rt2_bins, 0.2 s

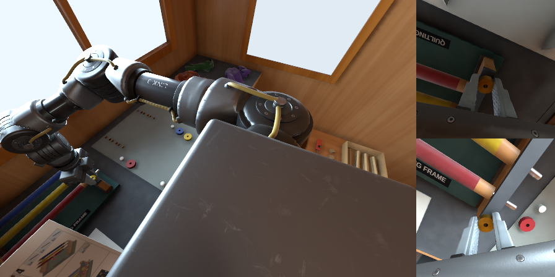R 584 -102 130, 0 0 -100, 67 -74 0, 23. L 600 236 130, -1 0 -100, -12 99 0, 23. Base. Head -64 53. Camera 83 -67 705, 26 -55 -80, -90 -44 0

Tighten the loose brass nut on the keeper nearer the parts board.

0 128 128 128 128 128 48 255 128 128 128 128 129 48 255 128 128 128 128 128
